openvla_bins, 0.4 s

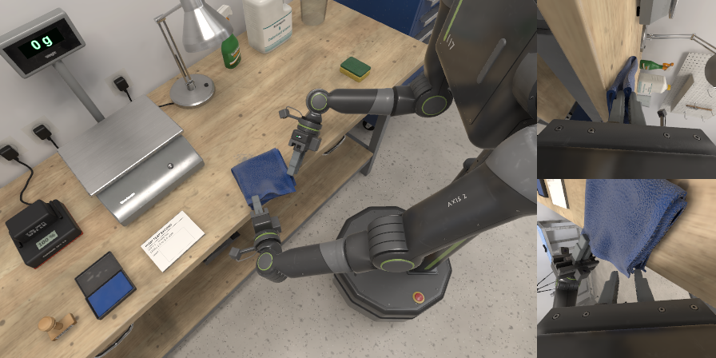R 72 -26 948, -31 91 29, 40 -16 90, 24. L -35 64 918, -22 -70 68, -13 -67 -73, 6. Camera 1743, -8 -51 -85

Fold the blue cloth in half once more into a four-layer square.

135 107 120 136 131 125 56 128 128 128 128 128 128 17
